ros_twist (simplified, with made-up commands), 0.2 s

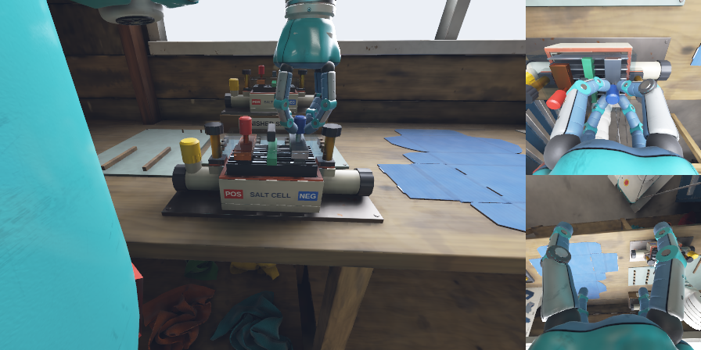R 418 29 359, 0 0 -100, 0 100 0, 126, tips 0 -73 123, 72 0 123, 0 72 123, -72 0 123. L 371 292 121, 0 0 -100, 100 8 0, 18, tips 0 16 122, 15 0 122, 0 -16 122, -17 0 122. Base. Head 53 28. Camera 133 72 204, 54 70 -47, 79 -61 0

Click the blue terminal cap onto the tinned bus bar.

right_twist: {linear: {x: 0.000, y: 0.000, z: 0.000}, angular: {x: 0.00, y: 0.00, z: 0.00}}
right_gripper: {position: 0.126}
right_thumb: {thumb_x: 0.000, thumb_y: 0.000, thumb_z: 0.000}
right_index: {index_x: 0.000, index_y: 0.000, index_z: 0.000}
right_middle: {middle_x: 0.000, middle_y: 0.000, middle_z: 0.000}
right_ring: {ring_x: 0.000, ring_y: 0.000, ring_z: 0.000}
left_twist: {linear: {x: -0.003, y: 0.000, z: 0.012}, angular: {x: 0.00, y: 0.00, z: 0.00}}
left_gripper: {position: 0.019}
left_thumb: {thumb_x: 0.000, thumb_y: 0.000, thumb_z: 0.000}
left_index: {index_x: 0.000, index_y: 0.000, index_z: 0.000}
left_middle: {middle_x: 0.000, middle_y: -0.006, middle_z: -0.004}
left_ring: {ring_x: 0.000, ring_y: 0.000, ring_z: 0.000}
cmd_vel: {linear: {x: 0.000, y: 0.000}, angular: {z: 0.00}}
head: {pan: 0.00, tilt: 0.00}
